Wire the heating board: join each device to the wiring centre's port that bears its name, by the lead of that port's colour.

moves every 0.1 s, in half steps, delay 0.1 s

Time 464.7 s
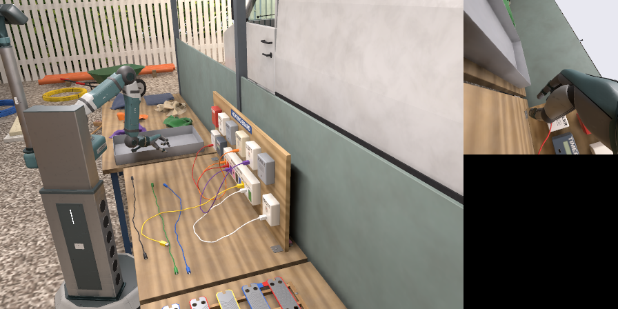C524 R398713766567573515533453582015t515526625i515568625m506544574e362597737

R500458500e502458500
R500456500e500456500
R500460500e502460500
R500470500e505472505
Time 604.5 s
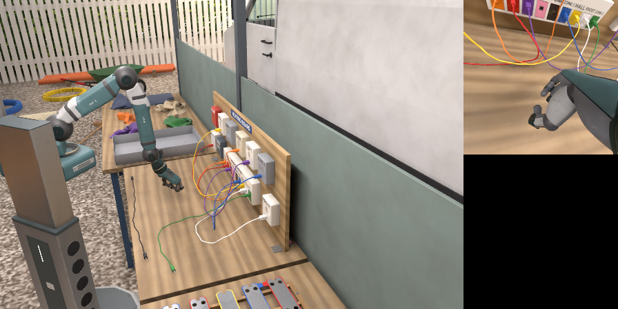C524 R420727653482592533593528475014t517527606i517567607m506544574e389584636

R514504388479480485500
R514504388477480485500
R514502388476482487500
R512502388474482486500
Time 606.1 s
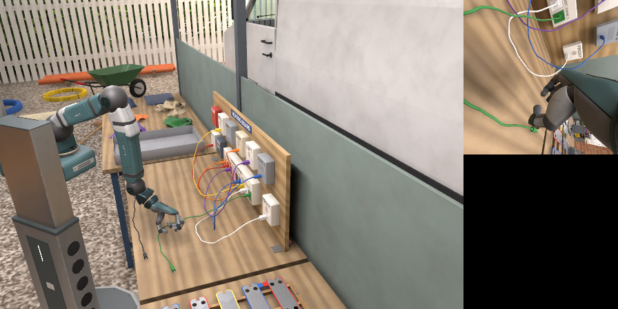C524 R431725561511586450599496516014t517527606i517567607m506544574e390591585

R510498394463492500500
R509500402471498500500
R509504412482504500500
R507514430492506500500
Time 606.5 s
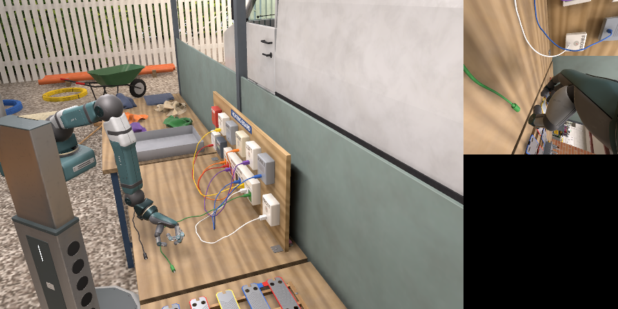C524 R434725540514572432598500520014t517527606i517567607m506544574e387596575

R505520450498506500500
R503514474
hold
hold
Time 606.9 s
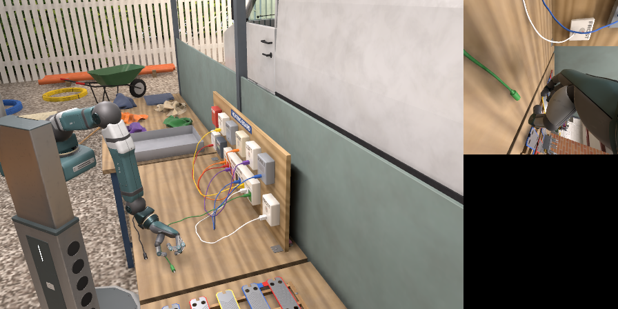C524 R435728531511571430599500516014t517527606i517567607m506544574e386601570

R498500500500500500500
hold
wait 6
R500520502
R500542502
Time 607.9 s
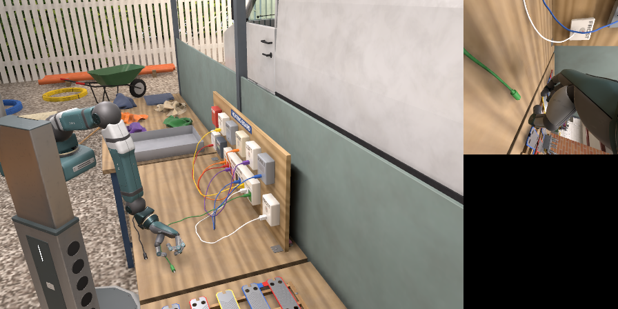C524 R435728531511571430599500516014t517527606i517567607m506544574e386601570

R500550500
R500544500
R500538500
R502532498
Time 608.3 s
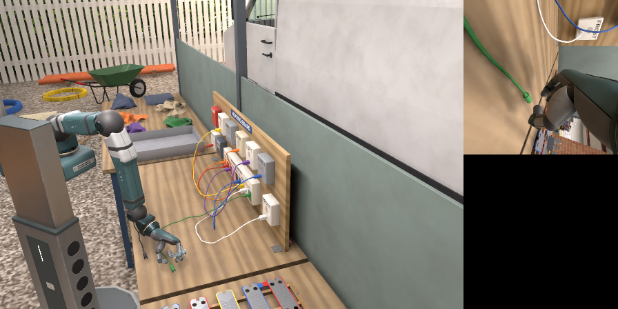C524 R435737531511571430599500516014t517527606i517567607m506544574e388610569

R503528497
R501526496
R500514498
hold
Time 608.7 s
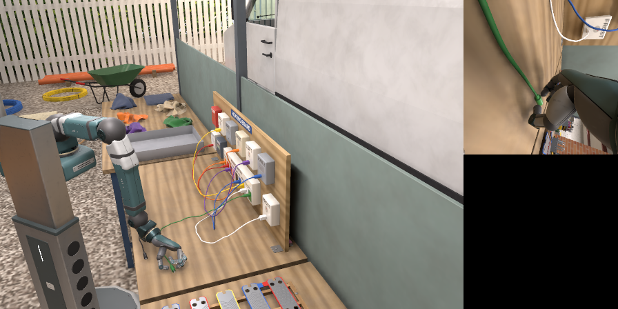C524 R435743530511571430599500516014t517527606i517567607m506544574e388616568

hold
Rt501505500i501495500
hold
hold
R500502500i500495500
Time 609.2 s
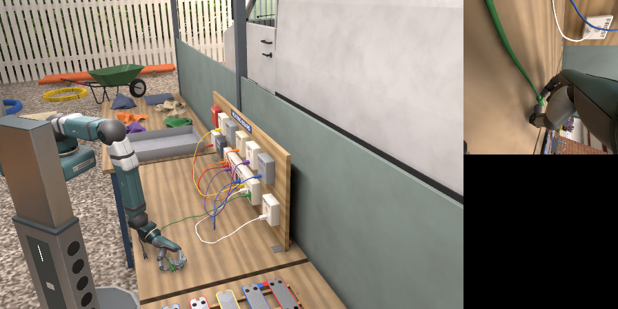C524 R435744530511571430599500516008t517530606i518564607m506544574e389617568

hold
Rt500501500i500495500
Rt500502500i500495500
hold
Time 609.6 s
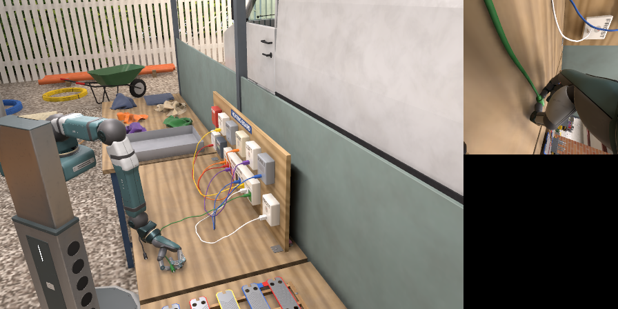C524 R435744530511571430599500516005t517532606i518560608m506544574e389617568

Rt501502498i501497498m500500499
Rt501507496i501493496m500500497
R498502500500500500500t501511494i502490493
Rt501510496m500500497
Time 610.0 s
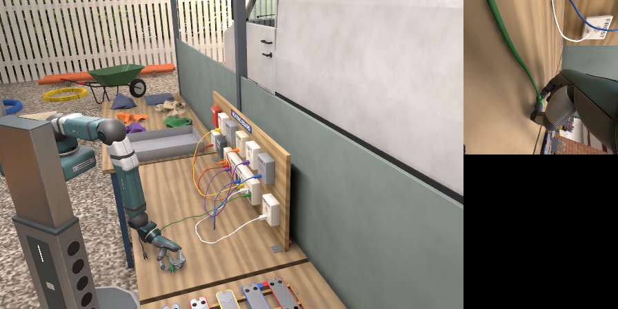C524 R435744530511571430599500516003t518533605i518558607m506544573e389617568

Rt501511495i502488494m500500497
R500494500m500500497
R500484500m500500497
R500470502t500509496i502490494m500500497
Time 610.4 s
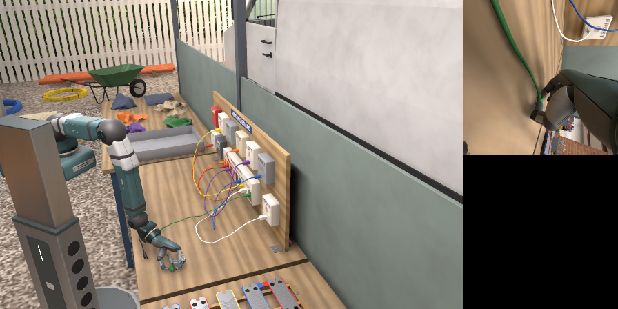C524 R435743530511571430599500516002t518534606i518558608m507544569e388615568

R497460505t500505498i501493496m500500497
R496454507t500504499i501494497m500500497
R496460507t500504498m500500497
R497476505500500500500m500500497
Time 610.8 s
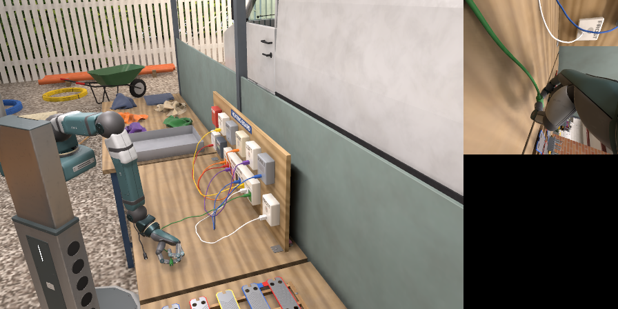C524 R435736531511571430599500516002t518534606i518558608m507544566e388609569

Rm500501498
hold
hold
hold
R509476526500494500500
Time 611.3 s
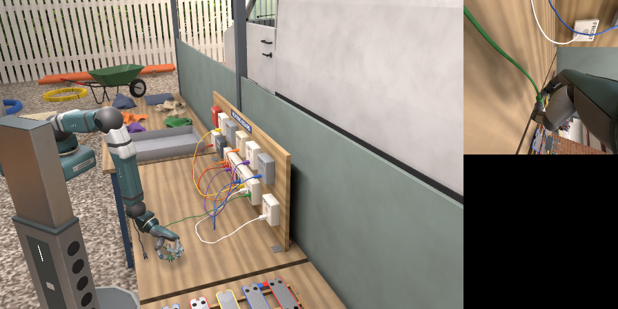C524 R434733532512571430599500516003t518534606i518558608m507545563e387606569

R521452556500488500500
R528446580499482504500
R530456590498476510500t500505498i502493496
R532462597496472511500t500506497i502492495
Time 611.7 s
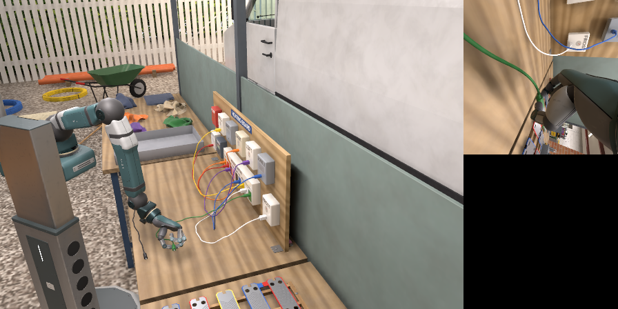C524 R439724544517571431596502526003t518534606i518558608m507545563e389595579

R532464599496470511500t500508497i502490494
R531466603495470513500t501509496
R529468602495470513500t500508497
R529468602494468511500t501509496
